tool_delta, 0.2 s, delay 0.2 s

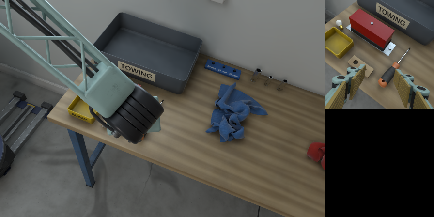R -7 692 439, 0 86 51, 99 -6 12, 70. Camera 825, 10 81 57, 99 -12 0

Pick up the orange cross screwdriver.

R482514520466555540500
